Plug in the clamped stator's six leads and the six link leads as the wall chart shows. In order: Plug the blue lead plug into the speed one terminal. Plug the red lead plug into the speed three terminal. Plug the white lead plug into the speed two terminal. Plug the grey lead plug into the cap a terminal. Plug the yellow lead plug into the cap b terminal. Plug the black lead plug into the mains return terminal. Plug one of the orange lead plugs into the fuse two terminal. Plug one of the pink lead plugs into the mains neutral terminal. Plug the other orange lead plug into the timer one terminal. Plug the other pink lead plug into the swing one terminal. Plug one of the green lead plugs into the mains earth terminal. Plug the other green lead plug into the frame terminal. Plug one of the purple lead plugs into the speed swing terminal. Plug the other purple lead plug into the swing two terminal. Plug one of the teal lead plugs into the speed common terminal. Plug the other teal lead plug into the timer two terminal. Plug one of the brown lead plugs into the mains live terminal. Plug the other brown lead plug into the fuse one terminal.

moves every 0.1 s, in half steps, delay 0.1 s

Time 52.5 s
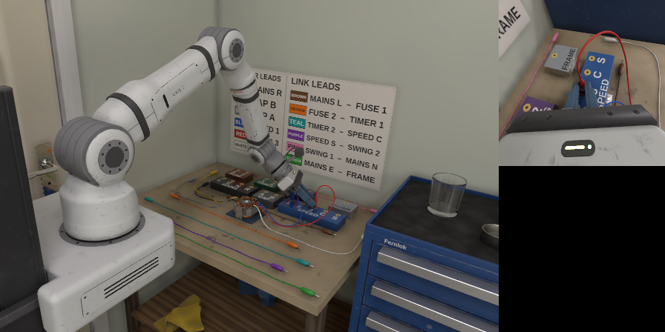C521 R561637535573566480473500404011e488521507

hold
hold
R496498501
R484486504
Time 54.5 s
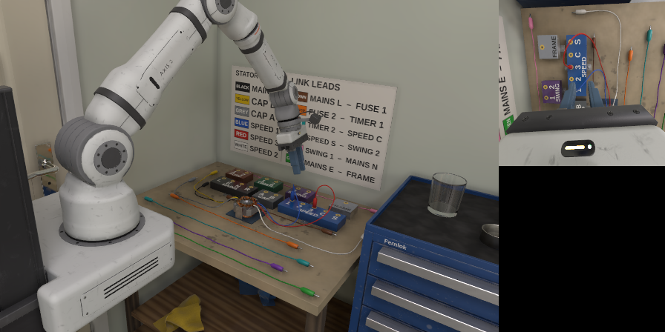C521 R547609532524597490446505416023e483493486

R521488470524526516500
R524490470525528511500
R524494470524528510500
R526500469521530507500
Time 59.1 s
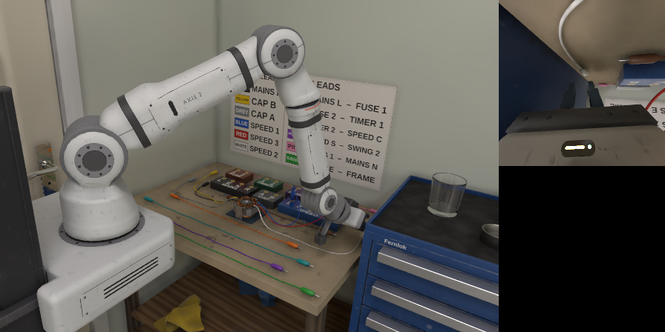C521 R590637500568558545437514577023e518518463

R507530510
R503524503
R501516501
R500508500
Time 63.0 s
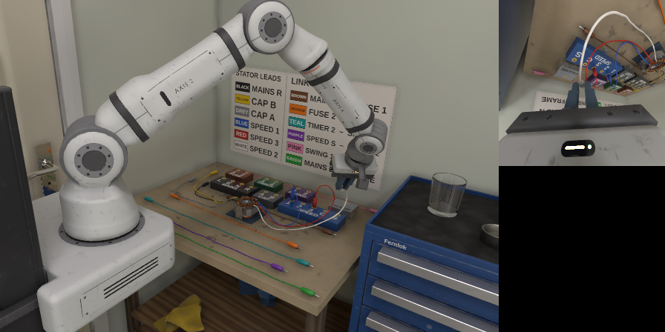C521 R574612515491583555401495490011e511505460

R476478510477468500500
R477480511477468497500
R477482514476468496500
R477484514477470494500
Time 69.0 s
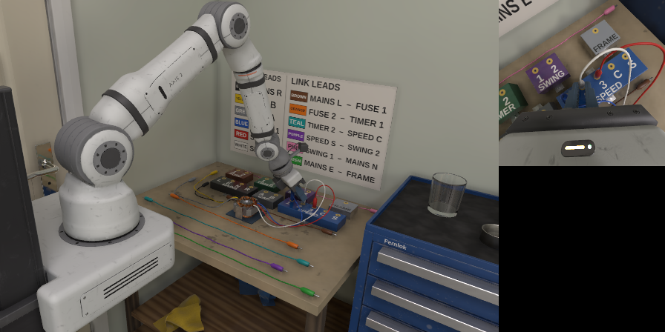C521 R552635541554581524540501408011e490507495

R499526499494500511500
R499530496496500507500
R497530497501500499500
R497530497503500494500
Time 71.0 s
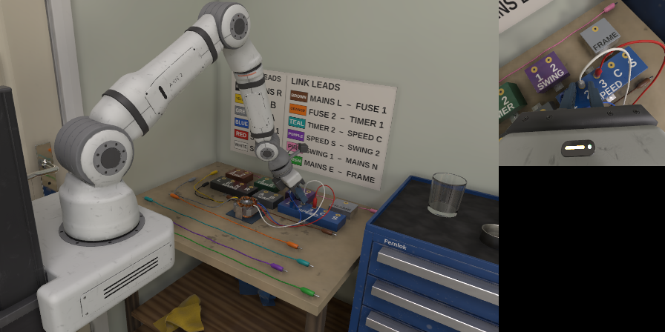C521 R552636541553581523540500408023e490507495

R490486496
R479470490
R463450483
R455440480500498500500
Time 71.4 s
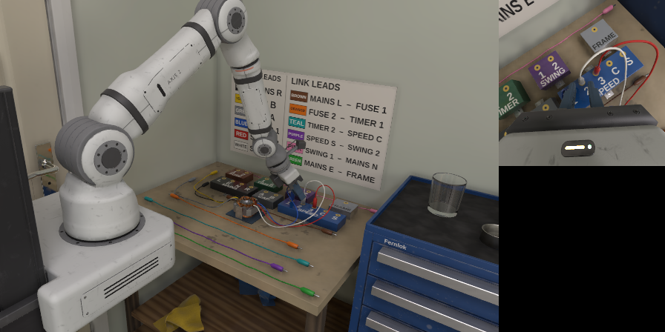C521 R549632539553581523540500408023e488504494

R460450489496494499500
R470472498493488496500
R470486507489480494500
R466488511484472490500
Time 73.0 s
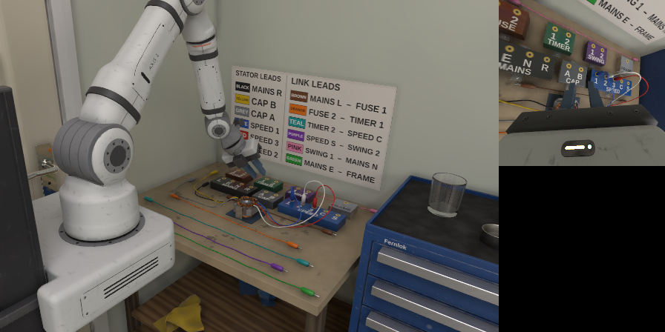C521 R516619548556577531583452470023e466490495

R462498518483468486500
R462498518483468486500
R462498518483468486500
R462500518483470486500
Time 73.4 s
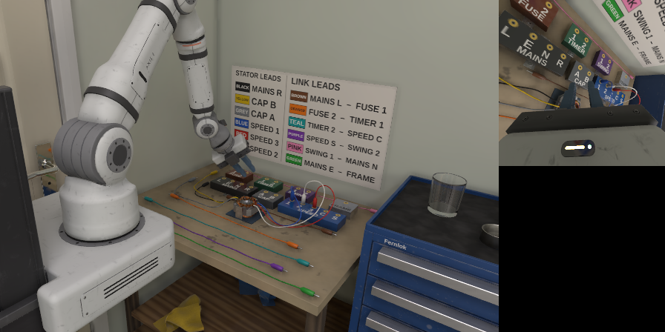C521 R509619551556576533582443493023e461490497

R462500518483470486500
R462500518483470486500
R462500518483468486500
R462502518485468484500
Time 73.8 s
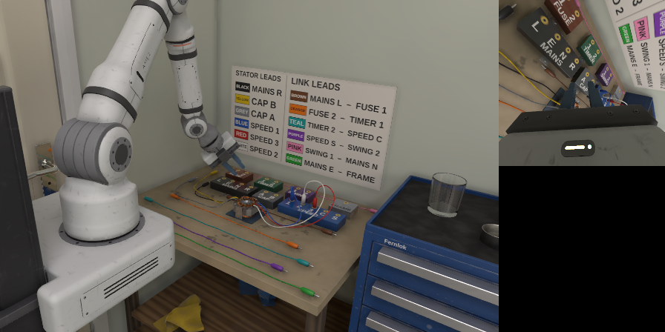C521 R500619555556574537572434522023e456490499

R462502518483470483500
R462502518483470483500
R463500520483470483500
R462502518485470484500
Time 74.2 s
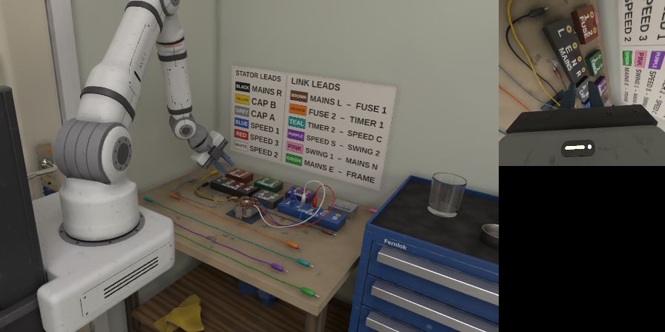C521 R492619559557572541556430545023e450491502

R462502518485470484500
R462502518483470483500
R463502520483470483500
R463504520483470483500
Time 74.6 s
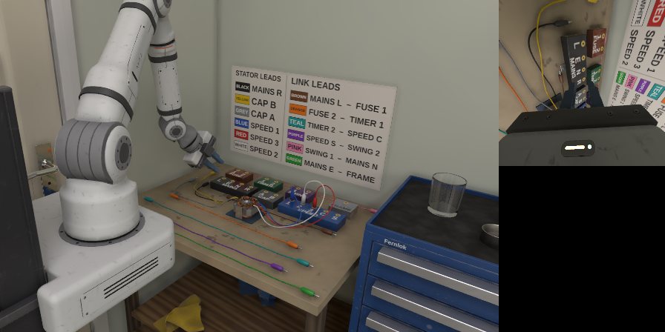C521 R484619563556570544535432564023e445492504

R463506520485470482500
R462506518485470482500
R462506518485470482500
R462504521485470482500
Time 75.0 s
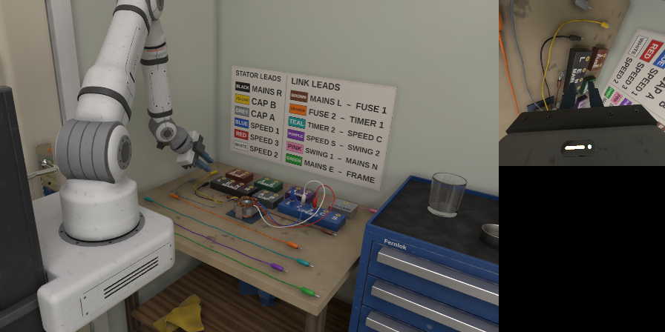C521 R477621567555568548513436576023e440494507

R463506520485470482500
R463508520485472482500
R463508520486472480500
R462508521486470480500
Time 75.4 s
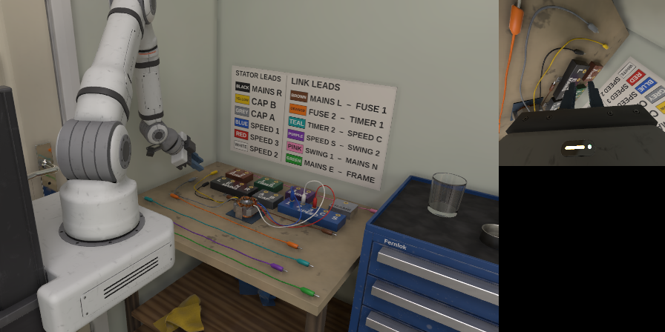C521 R468622572554566552485447584023e435496509

R463510520485470479500
R465510521485472479500
R465512521486472480500
R466514520487470479500
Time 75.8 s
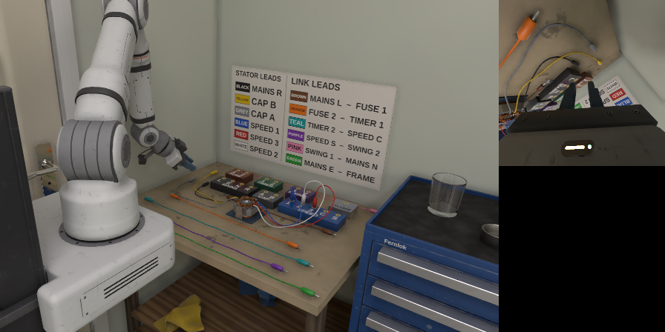C521 R460624577553564556459461583023e430499512

R469518520487470479500
R467518521487472479500
R472522520486472477500
R476524518486472477500
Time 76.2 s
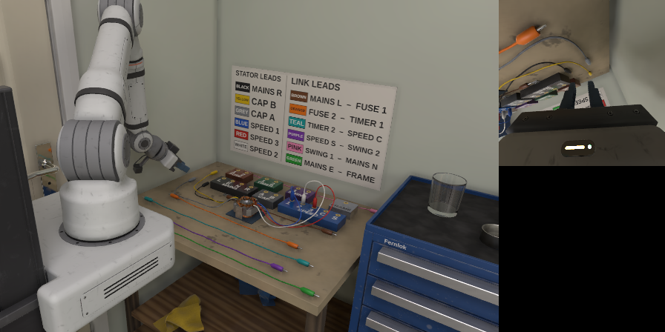C521 R453628581550562561437478575023e426504515

R484526515487472479500
R491522511489474477500
R497516506492478483500
R497510503494486489500
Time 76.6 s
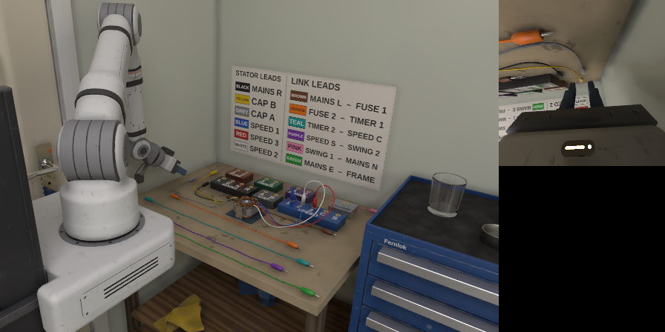C521 R450633584548559565422496562023e424509519

R500504500497494494500
hold
hold
hold
hold
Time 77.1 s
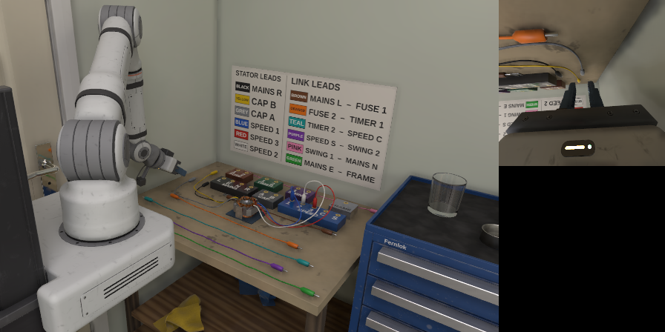C521 R450634584547559566419500558023e424511520

R511504514
R523512531
R531524545
R531532551
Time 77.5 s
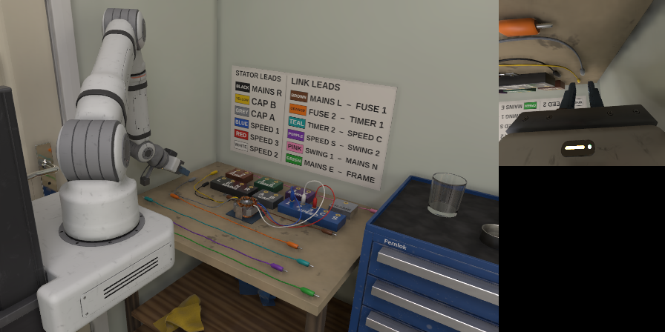C521 R453636589547559566419500559023e426513521

R525538540
R515538524
R507530510
R501518501
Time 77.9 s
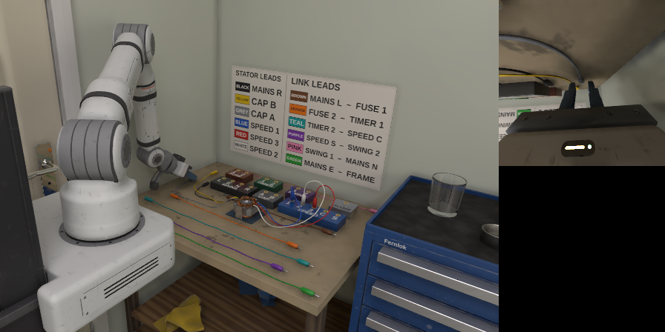C521 R458644596547559565419500559023e430521526

R500508500
hold
hold
R500502500500502500477
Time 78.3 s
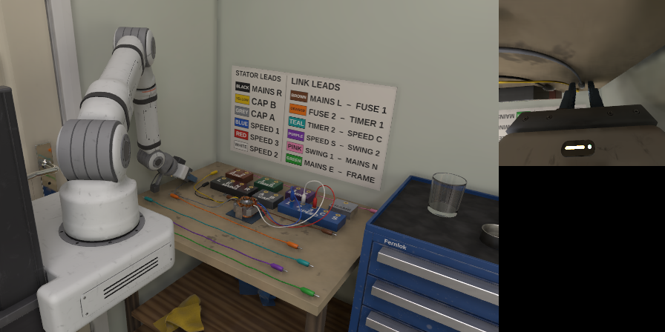C521 R458645596547559566419500559023e430524527

hold
hold
hold
hold
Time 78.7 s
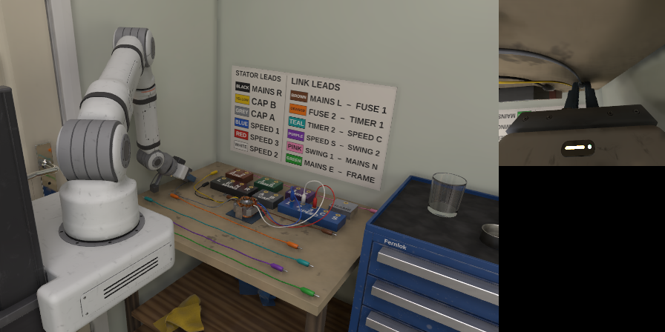C521 R458645596548558565419500559011e430524527

hold
R501496499
R501486499499500501500
R503472497494504503500
R509458494490508504500
R518452490483516508500
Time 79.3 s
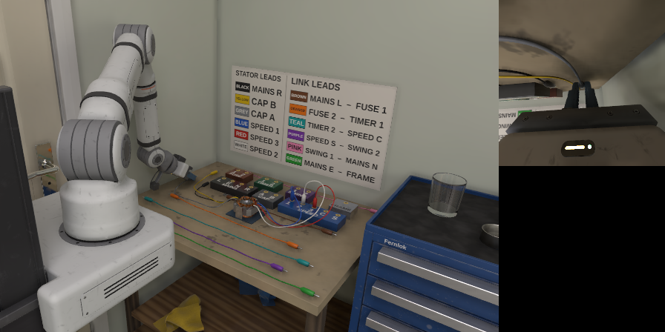C521 R458642596548560564420500560011e430521525

R527450485479522515500
R531452480480526520500
R535456479483526523500
R541462479487528524500
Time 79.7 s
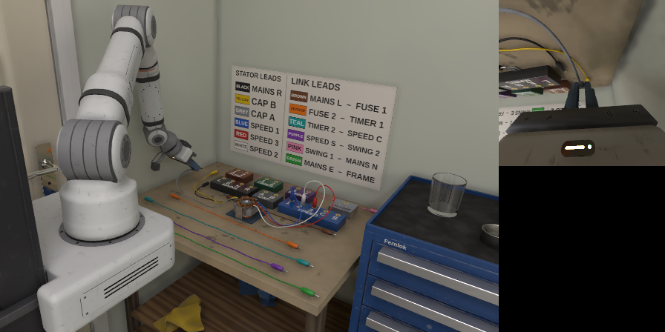C521 R463632593549572548429501571011e433509519

R545464478493528527500
R548468478498532524500
R552472476503534520500
R554478475503536514500
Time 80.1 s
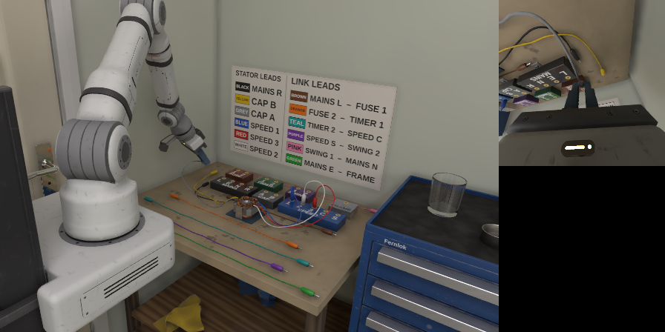C521 R472624588543583534446493584011e441501513

R557478475499538510500
R557482475494538508500
R557486472491536511500
R557490472487532516500
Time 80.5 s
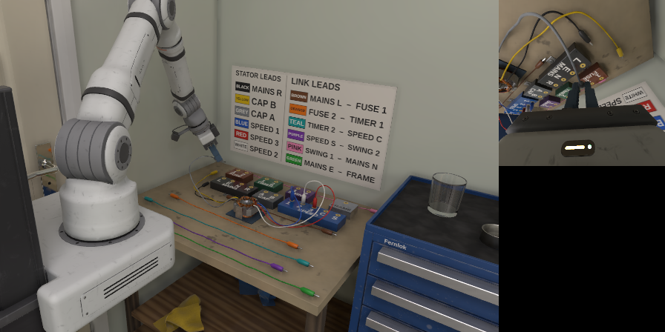C521 R484620583543587522471490595011e447499510

R555490471483530520500
R552494470483526525500
R551496472483522528500
R551498472486516531500
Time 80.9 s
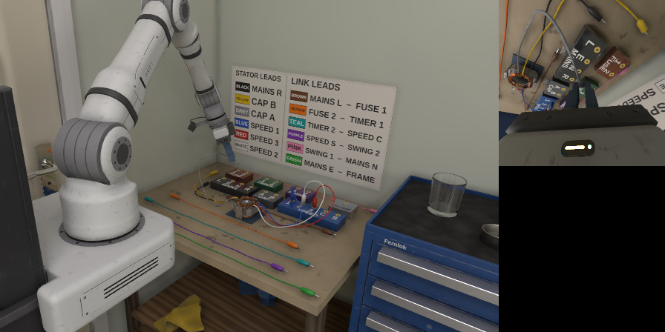C521 R496618577533594504494498600011e456500509

R550500473487512535500
R548502475490510538500
R550502476493508538500
R550506476496504538500
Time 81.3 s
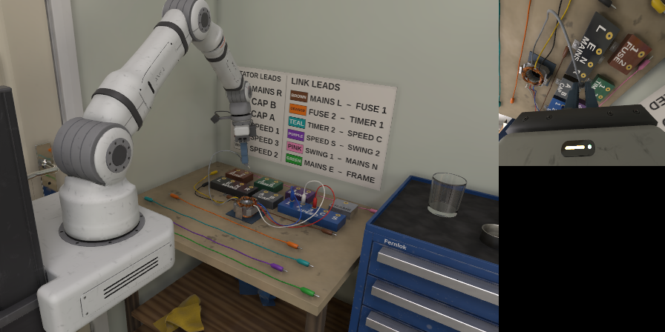C521 R506618572512599493502507600011e469506508

R548508478498502538500
R547510479500500540500
R547512479503498540500
R545518480504496538500
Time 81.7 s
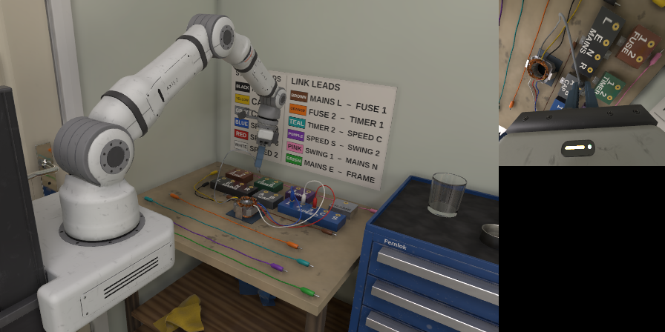C521 R517619567479597491502510599011e483515507

R541524482507496538500
R528528486508494537500
R517526492510494535500
R506518497508494528500
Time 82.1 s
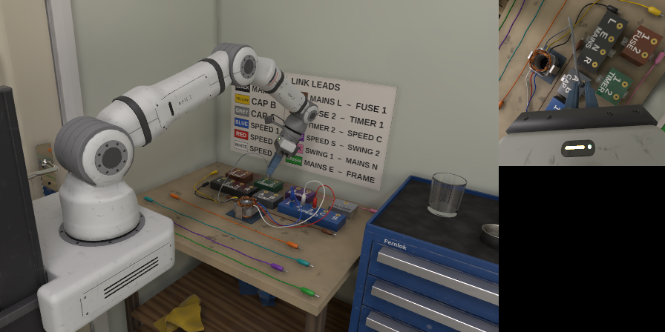C521 R526624563453588494496505600011e497532505

R499512499506496520500
R497506500
R499502499501500501500
hold
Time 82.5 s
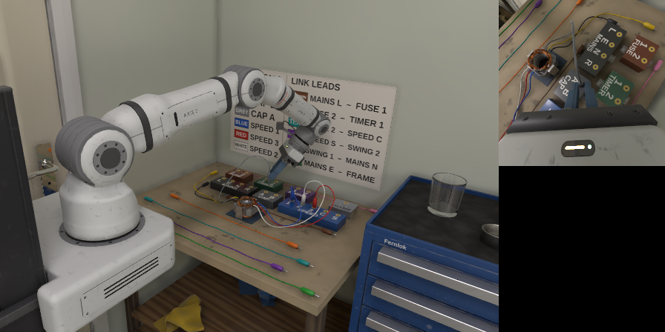C521 R527627562441580496492500600011e502543504

hold
R499512499500500503500
R496522499500498503500
R496522499500498503500
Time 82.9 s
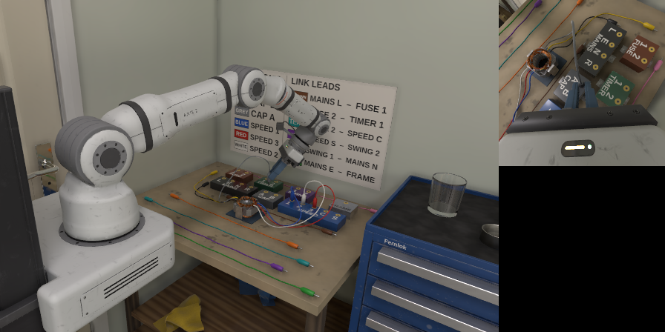C521 R526628562440580496492499600011e502544504

R494516500
R493512499
R493510499
R492508500
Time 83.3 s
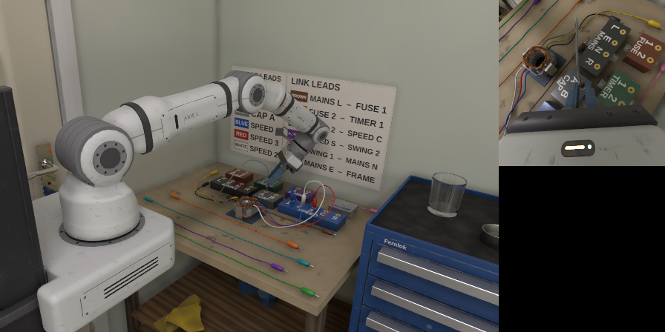C521 R525632562439579495492499600011e502546505

R492508500
R496508499
R499514499
R499522499
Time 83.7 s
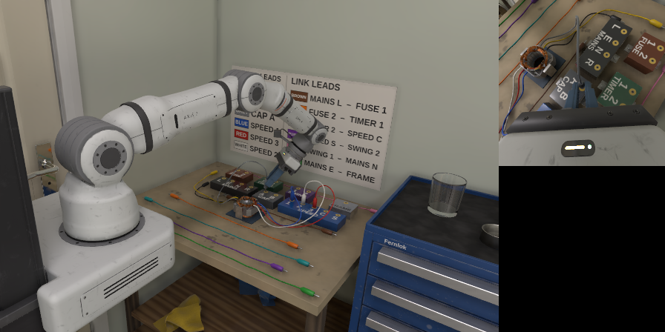C521 R524633562439579496492499600011e502546505

R497530500
R497528500
R497530500
R497526500
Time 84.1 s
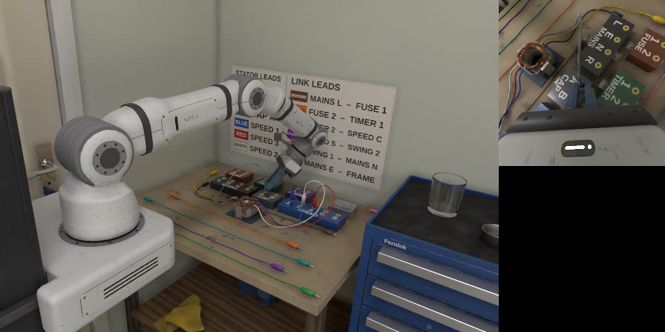C521 R525636562439579496492499600011e502549505

hold
R497514500
R497506500
R497502500
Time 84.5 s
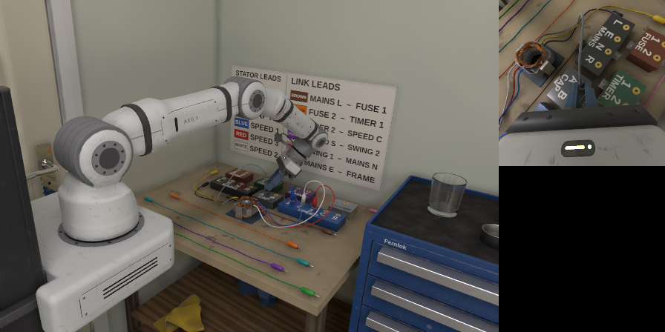C521 R525637562439579496492499600011e502550505

R497498500
hold
hold
hold
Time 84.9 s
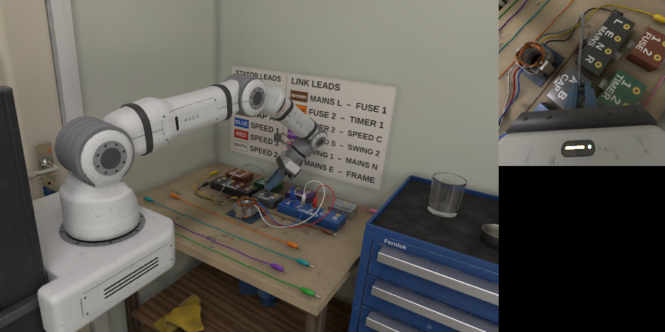C521 R524637562439579496492499600011e502548505

R497498500500500500512
hold
hold
hold
hold
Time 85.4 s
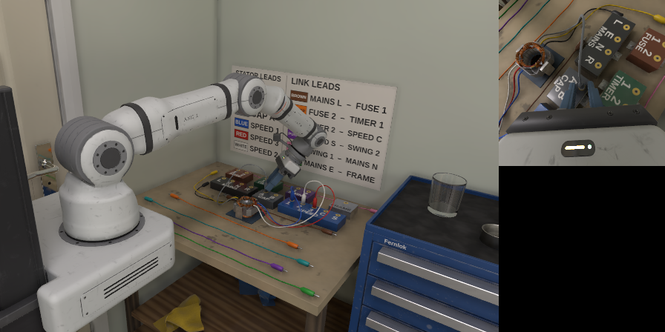C521 R524636562440580496492499600022e502548505

hold
R506492500
R518478501
R535460502
R548444503
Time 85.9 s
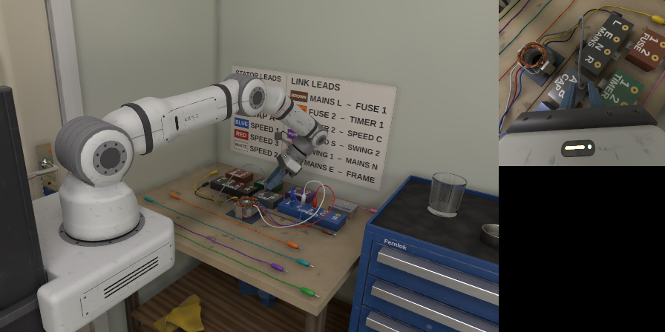C521 R526634562440580496492499600023e502548505

R545442503499502499500
R527450504496504493500
R503458508492504483500
R483458514490506473500
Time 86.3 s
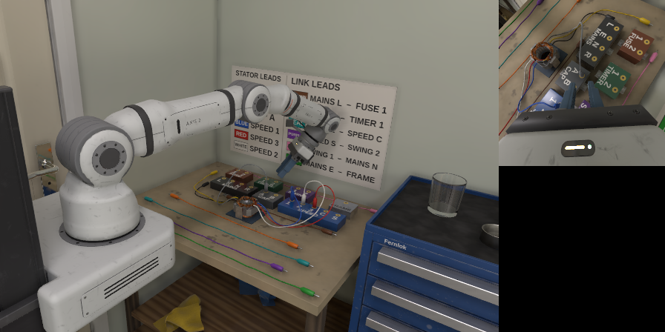C521 R534623563441581495493501600023e504551504

R472462517487506467500
R465468518487506465500
R459478521489506463500
R455482522492506463500
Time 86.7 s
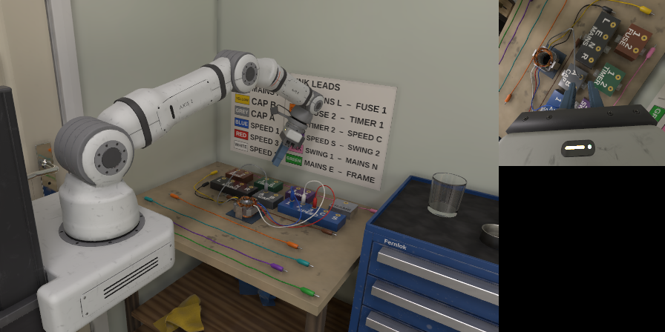C521 R529616566460591490499510599023e495532506

R455486522493504462500
R455490522494502463500
R455492522496500462500
R455494522497498463500
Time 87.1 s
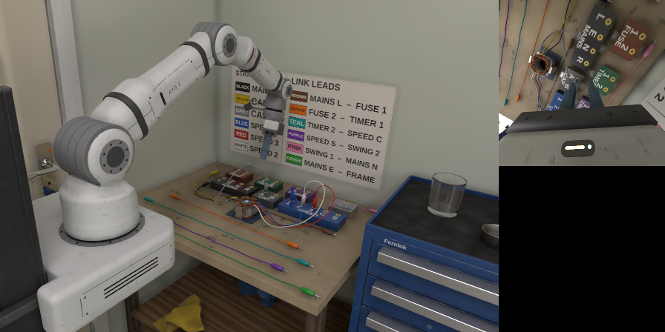C521 R521613571482597486505515599023e482517509

R453494524500496463500
R453498524502496462500
R452498525504492462500
R452500525507490465500
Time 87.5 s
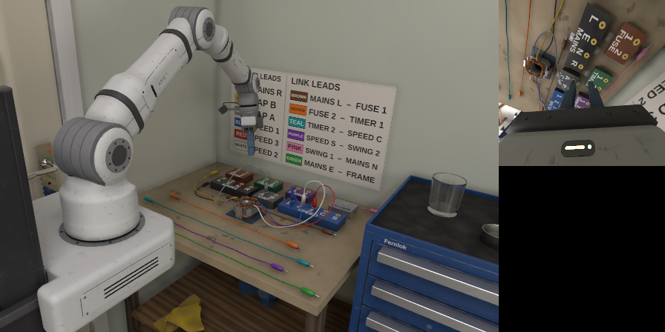C521 R511612576510598485508514599023e468509511

R453500527509486466500
R453504527509484469500
R452506528510480470500
R450508530511478472500
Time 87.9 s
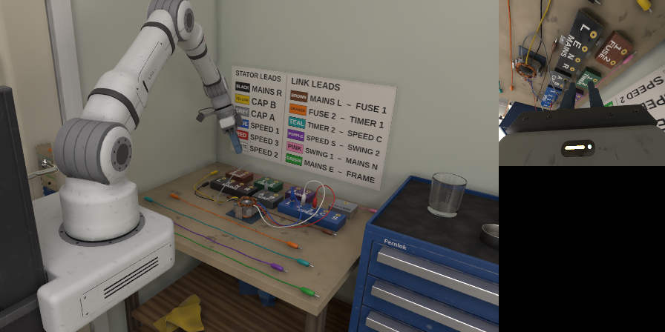C521 R499612582538592493501507600023e455505513

R449508528513474476500
R449510528513472479500
R450514530510468482500
R450518530509466483500
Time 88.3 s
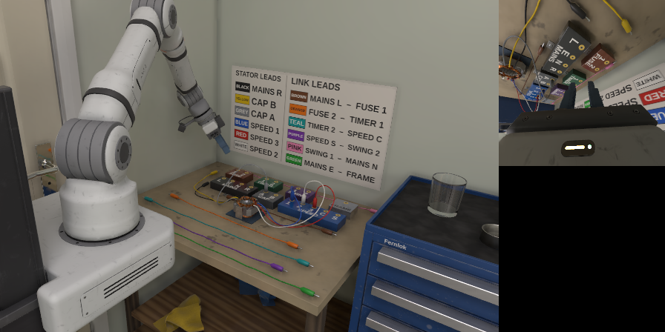C521 R490614587553584507486500599023e445504514

R450522530507466487500
R452526528506466489500
R455530528504464487500
R456536527504464487500
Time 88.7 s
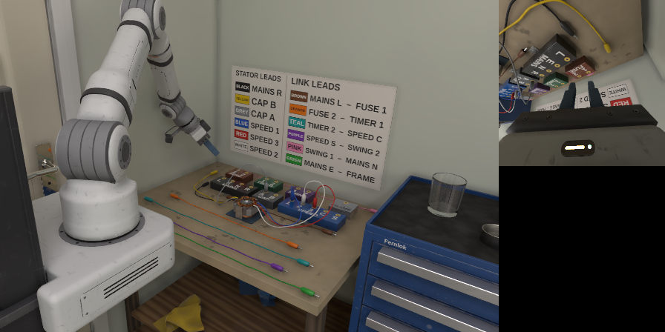C521 R478619595558576528460497591023e439505516

R463538525504464487500
R470544524506466486500
R480542523509466486500
R489538517511466486500
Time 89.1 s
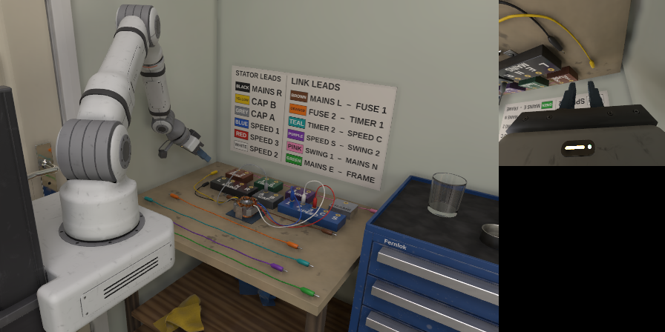C521 R470627600556569546437500578023e435511520

R494528511511472489500
R496518507510480493500
R497508506507486496500
R500502503
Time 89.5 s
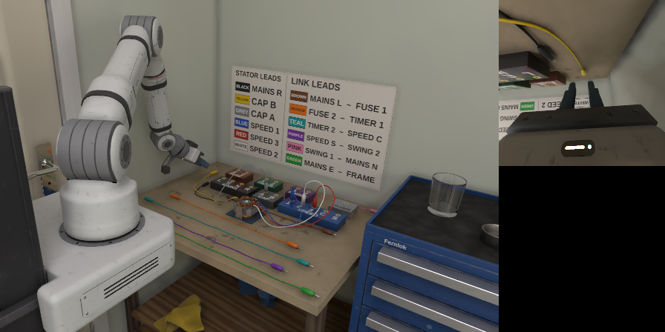C521 R468634603551561561423500564023e436517523

hold
hold
hold
R510504513
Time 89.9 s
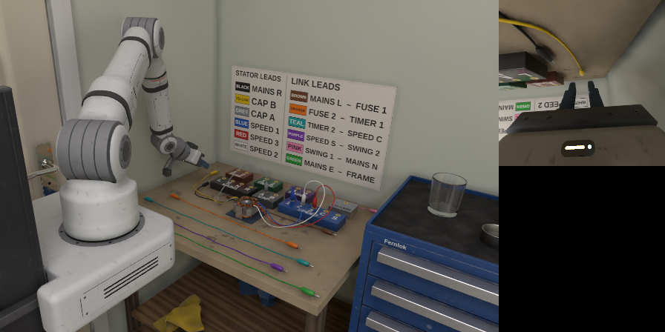C521 R468634603550559563421500562023e437517524

R521510530501500499500
R532524544
R535534547
R528538534
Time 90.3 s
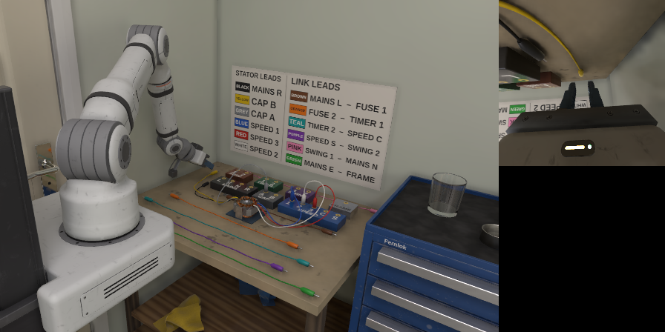C521 R473638610550559564421500562023e439522526

R517536520501500501500
R506528509
R501518504
R500508500
